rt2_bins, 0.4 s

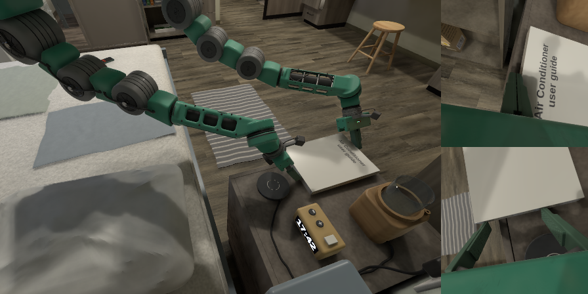R 565 300 84, 18 55 -82, 95 -31 0, 104. L 671 576 78, 65 -20 -73, -30 -95 -1, 0. Base. Camera 802 -166 681, -56 39 -73, 58 81 -1

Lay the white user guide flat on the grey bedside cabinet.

0 128 128 123 128 128 128 0 128 128 123 128 128 128 255 128 128 128
